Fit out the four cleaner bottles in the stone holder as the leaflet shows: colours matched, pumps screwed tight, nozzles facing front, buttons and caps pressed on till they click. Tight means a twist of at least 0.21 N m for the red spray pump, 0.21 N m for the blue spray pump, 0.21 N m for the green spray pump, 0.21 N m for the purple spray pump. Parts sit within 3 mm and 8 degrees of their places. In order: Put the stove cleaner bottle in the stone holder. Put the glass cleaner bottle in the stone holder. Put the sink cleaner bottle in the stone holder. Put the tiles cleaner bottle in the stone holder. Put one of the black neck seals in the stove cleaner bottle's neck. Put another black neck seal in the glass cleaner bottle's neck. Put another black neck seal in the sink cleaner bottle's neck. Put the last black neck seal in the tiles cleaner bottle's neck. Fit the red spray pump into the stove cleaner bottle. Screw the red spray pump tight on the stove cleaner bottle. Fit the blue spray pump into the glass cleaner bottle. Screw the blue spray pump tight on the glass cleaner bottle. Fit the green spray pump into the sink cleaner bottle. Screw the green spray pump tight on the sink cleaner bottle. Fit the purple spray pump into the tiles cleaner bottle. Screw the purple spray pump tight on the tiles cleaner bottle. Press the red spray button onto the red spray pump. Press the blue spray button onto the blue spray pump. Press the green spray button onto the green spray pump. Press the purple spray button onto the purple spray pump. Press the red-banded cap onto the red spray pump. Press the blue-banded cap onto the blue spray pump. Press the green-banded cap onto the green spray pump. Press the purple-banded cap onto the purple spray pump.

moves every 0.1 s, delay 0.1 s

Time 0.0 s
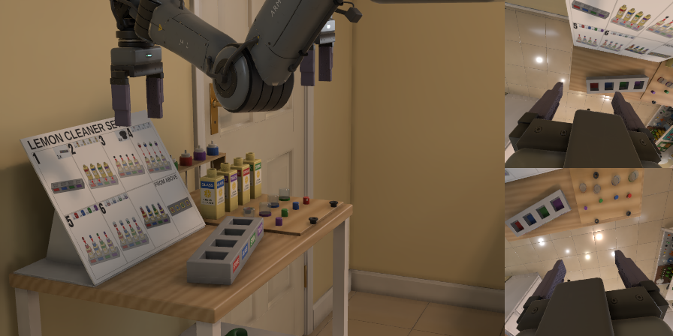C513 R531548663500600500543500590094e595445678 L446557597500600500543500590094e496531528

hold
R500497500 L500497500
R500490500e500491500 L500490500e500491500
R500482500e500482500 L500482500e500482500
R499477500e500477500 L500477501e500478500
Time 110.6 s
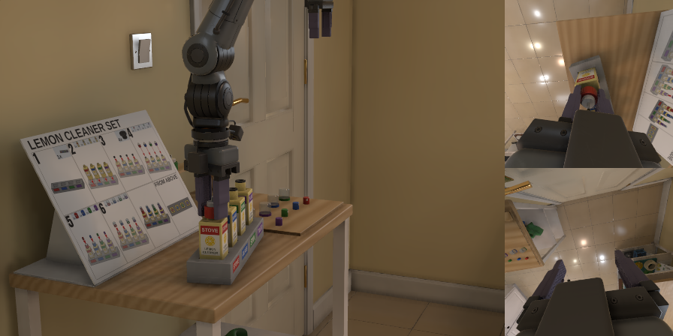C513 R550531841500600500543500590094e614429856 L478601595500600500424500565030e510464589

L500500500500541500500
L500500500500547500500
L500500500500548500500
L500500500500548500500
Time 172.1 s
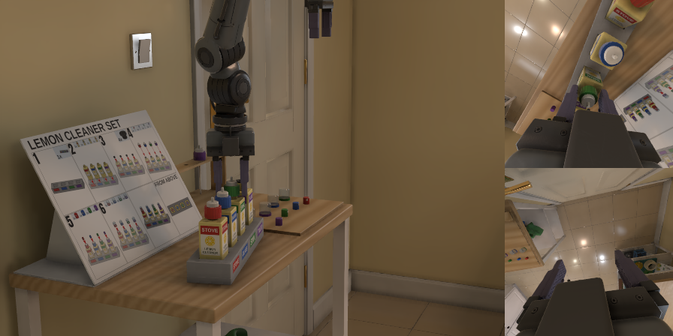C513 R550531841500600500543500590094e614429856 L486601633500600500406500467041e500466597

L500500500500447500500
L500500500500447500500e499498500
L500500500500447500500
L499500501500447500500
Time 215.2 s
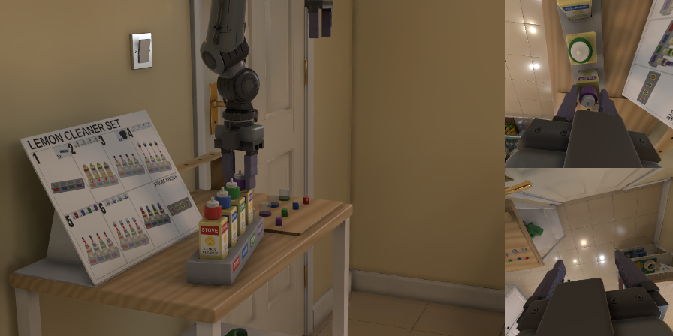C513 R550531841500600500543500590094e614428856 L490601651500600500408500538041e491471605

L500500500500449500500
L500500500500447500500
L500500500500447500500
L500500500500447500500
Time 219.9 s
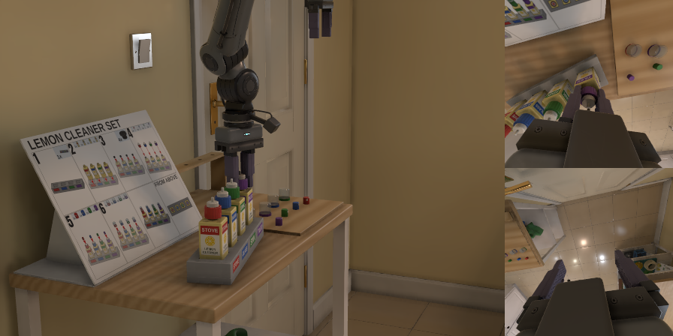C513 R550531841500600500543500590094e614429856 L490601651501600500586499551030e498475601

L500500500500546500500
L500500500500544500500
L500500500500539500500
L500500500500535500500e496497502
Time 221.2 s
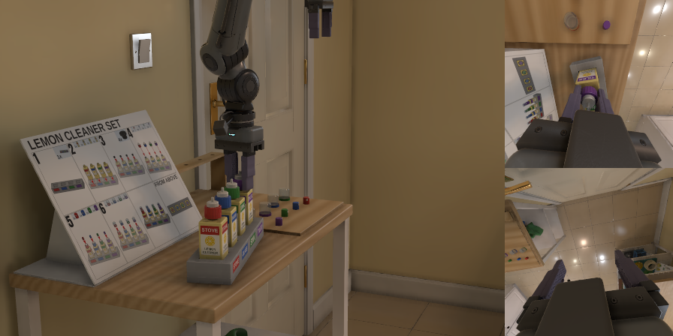C513 R550531841500600500543500590094e614428856 L490602651500600500581500442041e496475602

hold
hold
L500498500
L500488500
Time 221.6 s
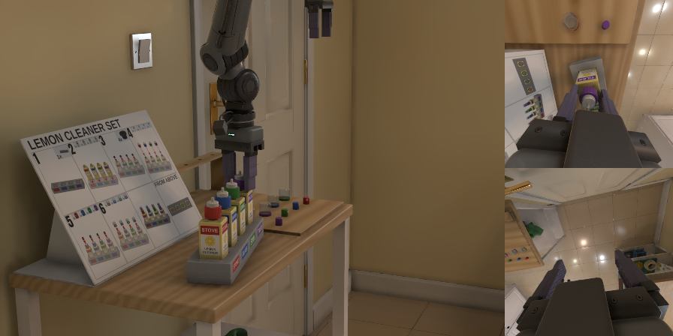C513 R550531841500600500543500590094e614428856 L490601651500600500581500441041e496474602

L500476500
L500463501500499500500
L502456505500498500500
L508463515500493500500
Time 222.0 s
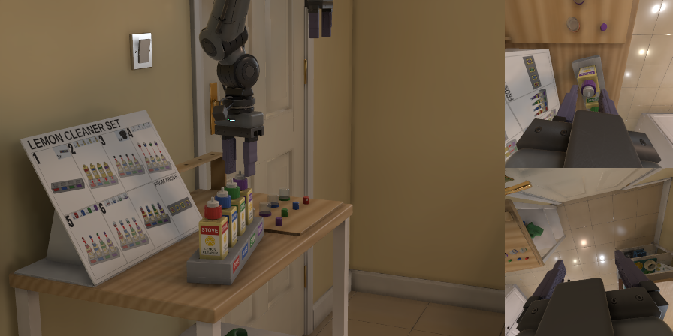C513 R550531841500600500543500590094e614429856 L490589652500600500581500442041e500466597

L515476527500487500487
L520492537500484499500
L521505540500482499500e477524525
L522514541500482500500e476529532
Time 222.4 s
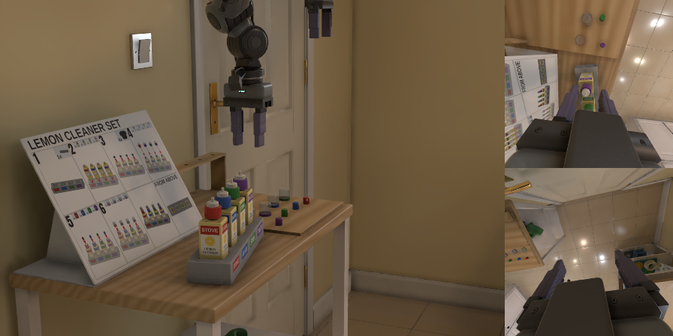C513 R550532841500600500543500590094e614429856 L497581664500600500591500459041e494471603

L522519541500481500500
L523523541500481500500
L523525541500481500500
L523525541500482500500
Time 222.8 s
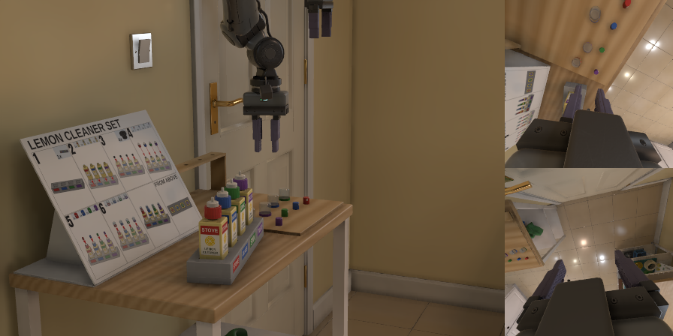C513 R550532841500600500543500590094e614428856 L508590682500600500599500487028e488488620

L522526540500482500500
L522527540500481500500e501535542
L522527540500481500500
L522527541500481500500
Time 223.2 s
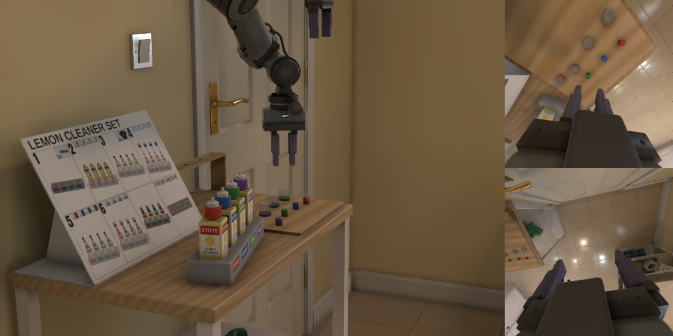C513 R550532841500600500543500590094e614428856 L518602700500600500599500515028e489504638

L522527540500482500500
L520528537501484500500
L517528531501486501500
L512524521500490501500e513515523
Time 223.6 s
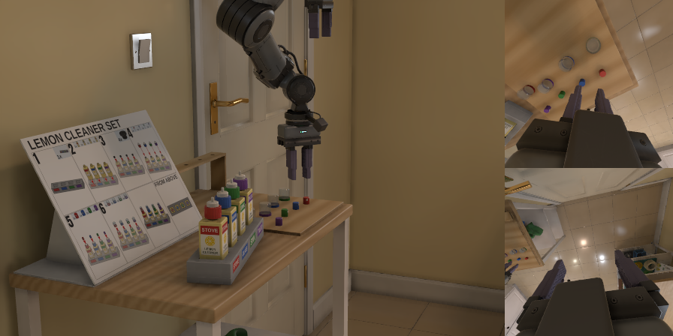C513 R550531841500600500543500590094e614428856 L527614716500600500591500541028e498516653

L506518512500494500500
L501510504
L501503500
hold
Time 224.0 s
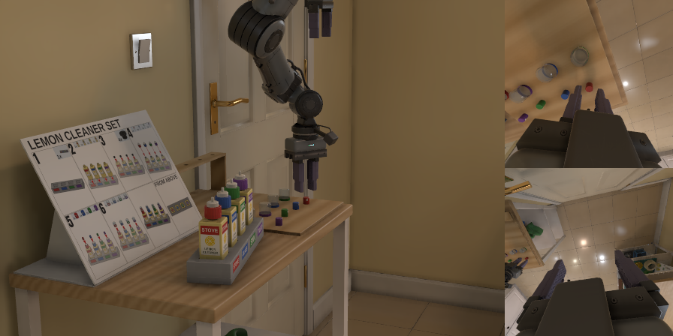C513 R550531841500600500543500590094e614429856 L530621721500600500588500548028e500519657

hold
L500509500
L500517501
L500517501
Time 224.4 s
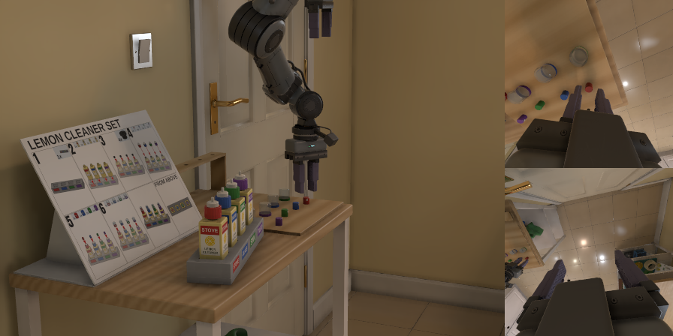C513 R550531841500600500543500590094e614429856 L530623721500600500588500548028e501519658

L499513500
L499507499
L500502500
hold
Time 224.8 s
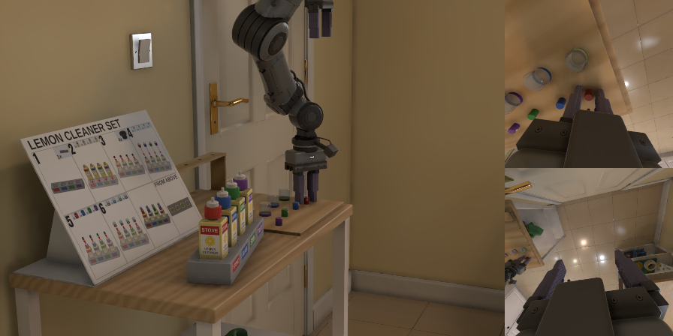C513 R550531841500600500543500590094e614429856 L530628721500600500588500548028e502520659

L500500500500500500472
hold
hold
hold
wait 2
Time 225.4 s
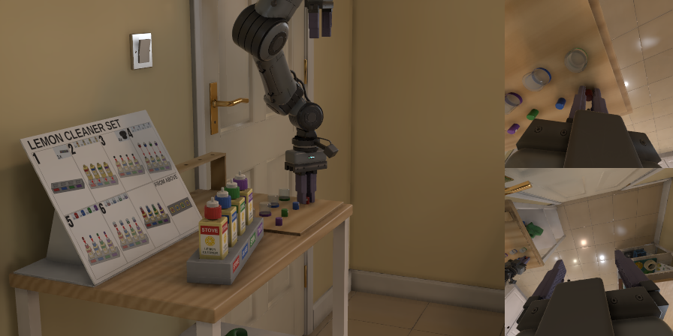C513 R550531841500600500543500590094e614429856 L530628721500600500588500548015e502520659

hold
hold
L499488498
L498475495500499500500e492493488
L494466485500496500500e489489478
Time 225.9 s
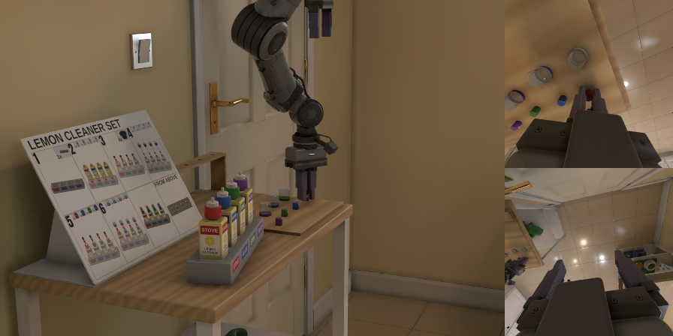C513 R550531841500600500543500590094e614429856 L530623720500600500588500548015e500519656

L491461476500493500500e489486468
L488463466500491500500e491482460
L485468460499490500500e492479457
L483472456499489500500e494475454
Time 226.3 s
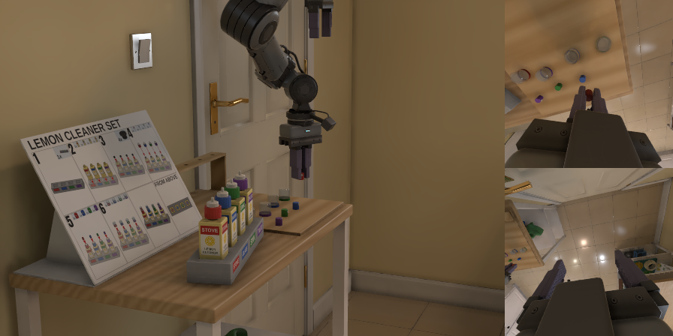C513 R550532841500600500543500590094e614429856 L523605704500600500580500561015e495511640

L482476454500488500500e497471451
L482479452500488499500
L481482451500488499500
L481484450500487500500
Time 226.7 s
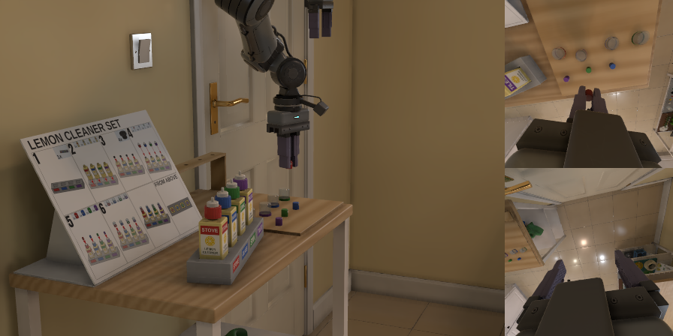C513 R550531841500600500543500590094e614429856 L514596683500600500567500574015e495497618

L482485450500487500500
L481486450500487500500
L480488450500487500500
L481489450500487500500
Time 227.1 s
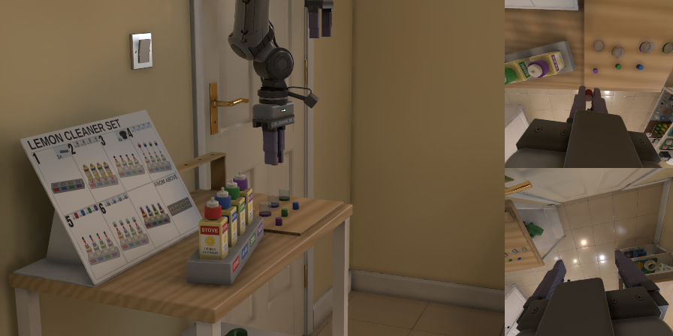C513 R550531841500600500543500590094e614429856 L505590661500600500551500586015e501479600

L481490450500487500500
L480490450500487500500
L480490450500487500500
L481489449500487500500
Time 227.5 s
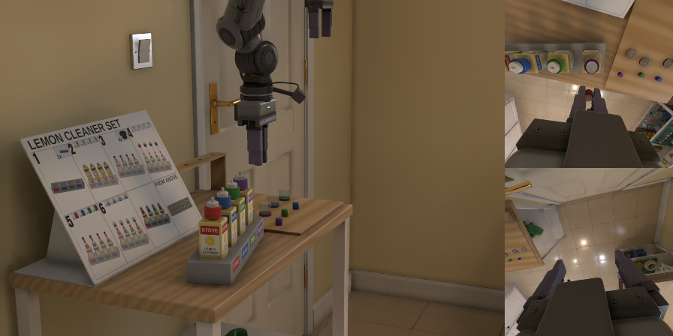C513 R550531841500600500543500590094e614429856 L496586639500600500532500595015e507462591

L481489450500488500500
L481490450500488500500
L481491450500487500500
L480493449500486500500
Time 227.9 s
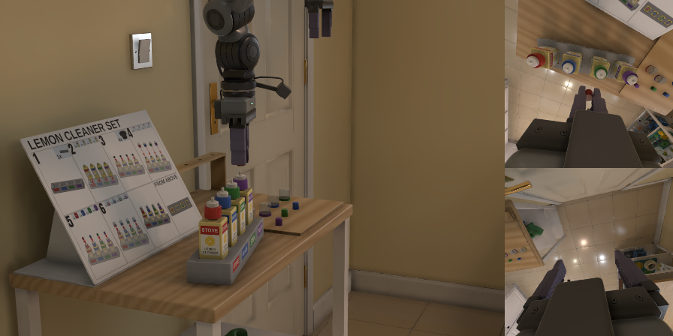C513 R550531841500600500543500590094e614429856 L488582620500600500516500599015e513449587

L480495449500487500500
L481501452500488501500
L484508458500489501500
L489514472500493500500
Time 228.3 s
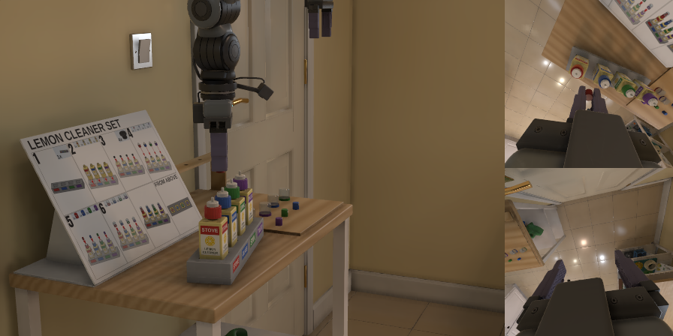C513 R550532841500600500543500590094e614429856 L479582599500600501497499600015e514447586

L495516485499496500500
L499510495
L500503499
hold
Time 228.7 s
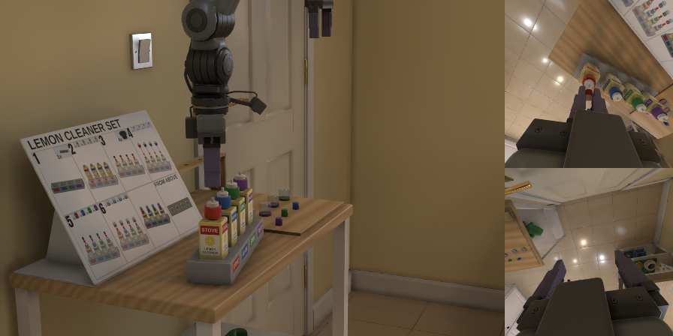C513 R550531841500600500543500590094e614429856 L478586595500600500494500600015e513450587

hold
L500506501
L499512501
L499512501
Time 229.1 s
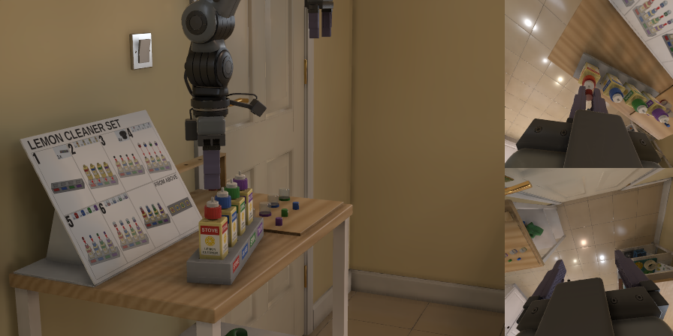C513 R550531841500600500543500590094e614429856 L478590596500600500494500600015e512453587

L500509500
L500507499500500500500
L500506500
L501507500
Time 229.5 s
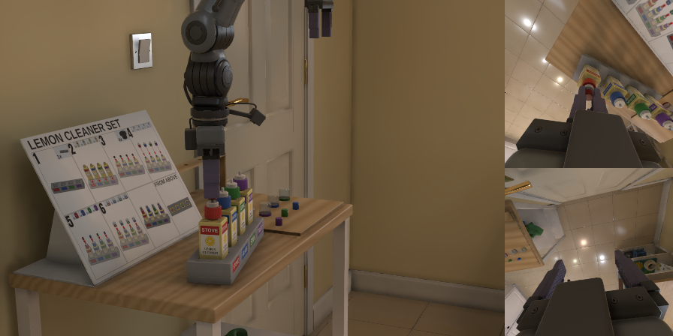C513 R550531841500600500543500590094e614429856 L477592595500600500494500600015e511455588

L501508500
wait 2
L501502500
L501501500500500500511
hold
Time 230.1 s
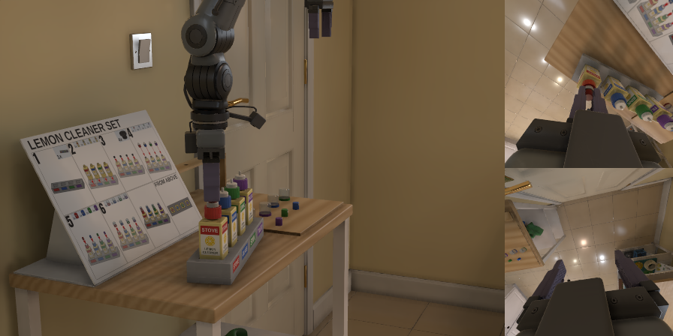C513 R550532841500600500543500590094e614429856 L477593596500600500493500600015e511456588

hold
hold
hold
L500500500
hold
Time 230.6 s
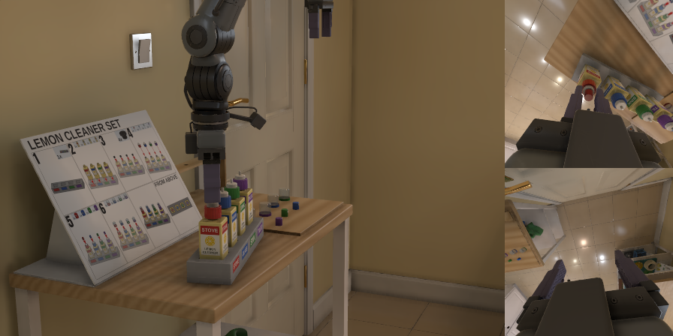C513 R550531841500600500543500590094e614429856 L478593595500600500494500600026e511456588

hold
L500489501
L501478504500501500500
L505471513500503500500
L510470526500506499503e511479495
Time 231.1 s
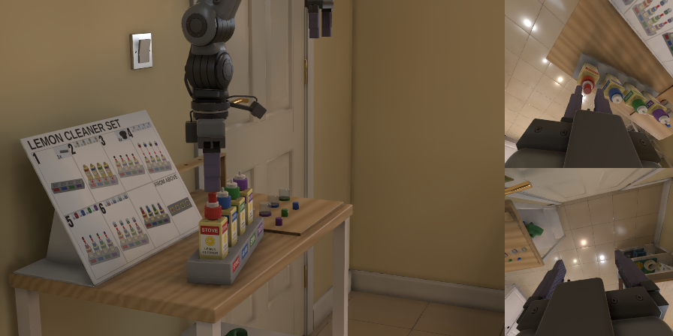C513 R550531841500600500543500590094e614429856 L479583600500600500497500600026e513449587

L514478537500508499500e510487496
L516488545500509500500
L518497548500510500500
L517502548501510500500
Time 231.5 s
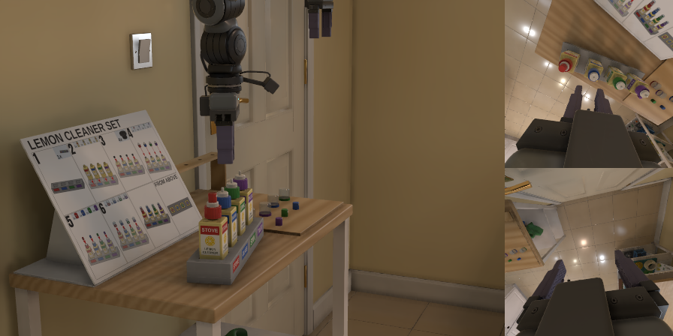C513 R550531841500600500543500590094e614429856 L486579616500600500509500600029e515447586

L518505548501510500500
L518508548500510500500
L517510548500510499500
L517511548500510499500
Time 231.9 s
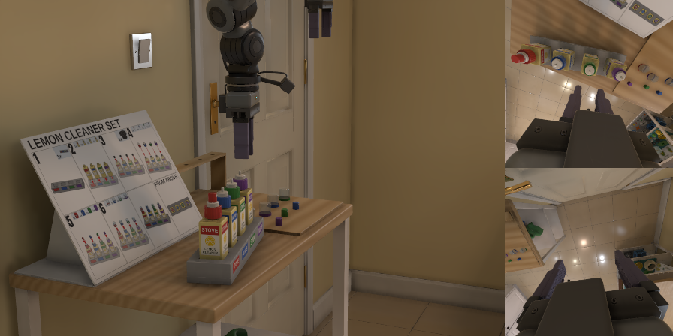C513 R550531841500600500543500590094e614429856 L495582640500600500526500596029e510456589

L517512547500510500500
L518514546500510500500
L517514546500510500500
L517514546500510500500e482539526
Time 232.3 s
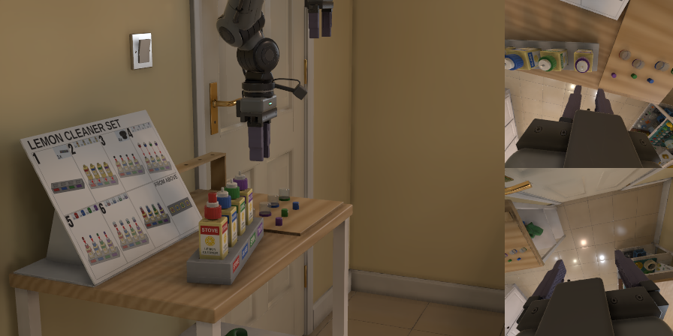C513 R550531841500600500543500590094e614429856 L504588660500600500541500591029e503473596

L517515546500510500500
L517516546500510500500
L517517545500510500500
L516518545500509500500
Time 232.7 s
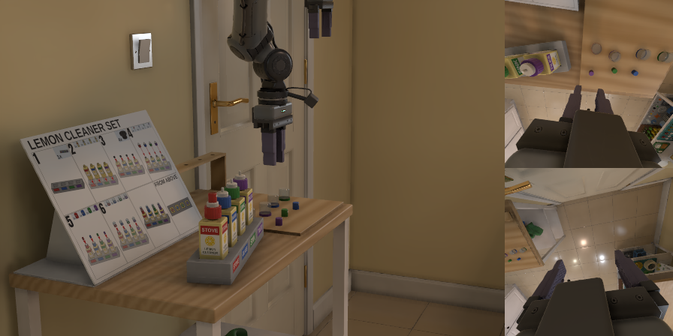C513 R550531841500600500543500590094e614429856 L511595678500600500553500585029e497491611

L516520544500509500500
L516522543500509500500e494533544
L516525542500509500500
L514527539500509500500
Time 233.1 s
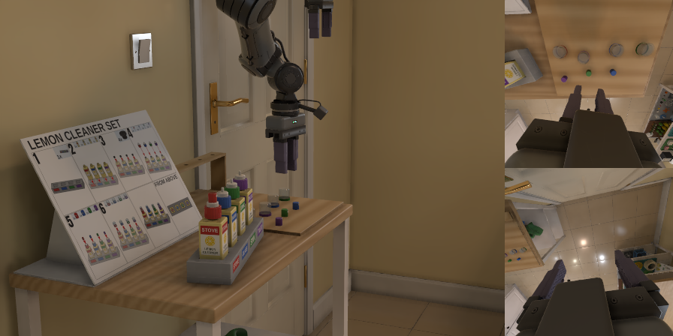C513 R550531841500600500543500590094e614429856 L519606699500600500566500575029e495506630

L513531532500507500500
L509532525500505500500
L506527515500503500500
L503519506e502505511
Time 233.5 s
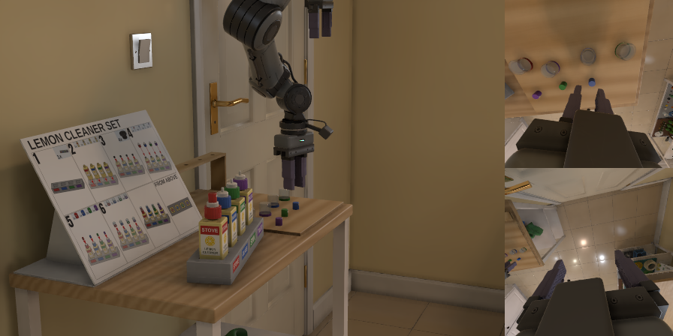C513 R550531841500600500543500590094e614429856 L523618708501600499570500571029e498515643

L500510501
hold
hold
hold
L500509500
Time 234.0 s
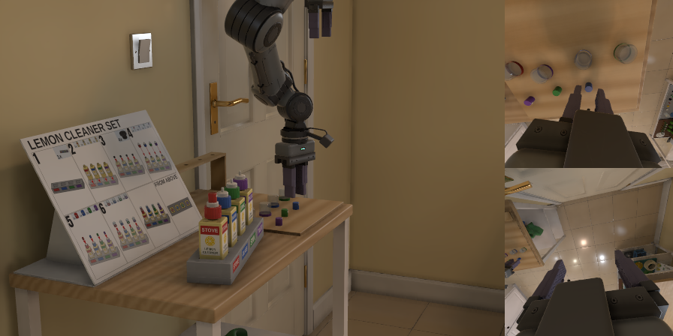C513 R550532841500600500543500590094e614429856 L523621709500600500570500571029e498515644

L501517500
L501518500
L500513500
L499507499
